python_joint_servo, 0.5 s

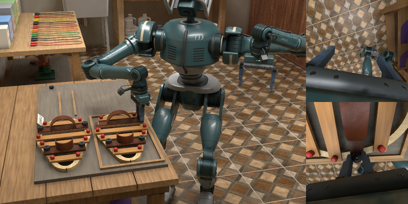R joints 63 42 -70 118 -107 99 121, 385 -144 61, 0 2 -100, -77 -64 -1, 24. L joints 117 71 -92 111 107 -108 42, 380 342 274, 0 0 -100, 0 -100 0, 110. Torso joints 255. Base. Camera 1920 356 855, -88 -25 -41, -28 96 0
right.servo_j([1.093, 0.729, -1.224, 2.054, -1.870, 1.728, 2.111])
right.gripper.move(0.024)
left.servo_j([2.033, 1.247, -1.606, 1.929, 1.860, -1.889, 0.727])
left.gripper.move(0.110)
torso.move(0.255)
base.move(0.000, 0.000, 0.000)

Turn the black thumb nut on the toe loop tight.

right.servo_j([1.025, 0.708, -1.147, 2.049, -1.903, 1.785, 2.893])
right.gripper.move(0.000)
